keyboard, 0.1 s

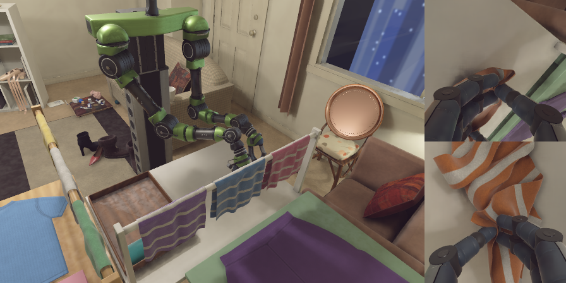R 187 936 959, 6 100 -7, -62 9 78, 0, tips 0 -7 146, 12 10 147, -12 6 147. L 288 917 1078, 22 83 -51, 79 -46 -41, 0, tips 0 7 145, 12 -4 147, -12 -3 147. Base. Camera 1004, 3 59 80, 100 -5 0

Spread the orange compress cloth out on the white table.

R> a3 r11 s2 k1 e1 l1 L> a2 r9 s3
